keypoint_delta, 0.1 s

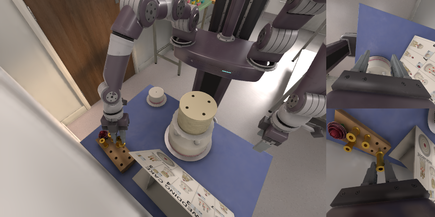R -182 584 270, -1 94 -33, 100 1 0, 24. L 363 516 232, 0 100 -1, -55 -1 -83, 60. Base. Camera 765, 0 80 60, 100 0 0

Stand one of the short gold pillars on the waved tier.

R532458509506500501495500501 L500500500 B500500500
